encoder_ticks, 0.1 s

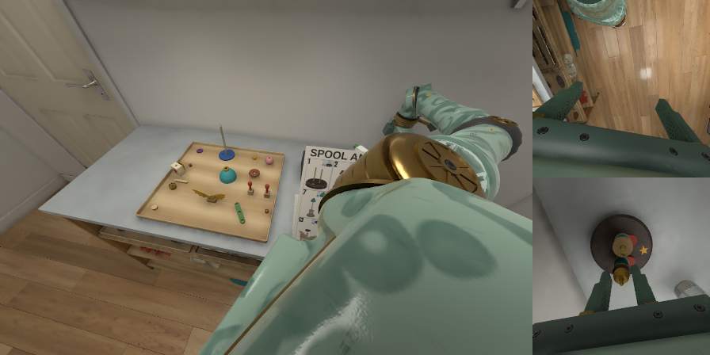R joints 115 121 -109 56 -127 100 62, 39 -790 94, -1 0 -100, -41 91 1, 30. L joints 141 62 -111 127 155 -114 100, 349 264 326, 0 0 -100, 0 100 0, 110. Torso joints 335. Base. Head -55 48. Camera 112 -65 550, 38 -55 -74, -82 -57 0
3359,3423,811,2684,604,3181,2756,30,3653,2758,785,3498,3807,749,3184,110,335,0,0,2048,1423,2595

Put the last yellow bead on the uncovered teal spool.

3325,3425,846,2701,605,3201,2756,30,3653,2759,785,3498,3806,748,3183,110,335,0,0,2048,1423,2595
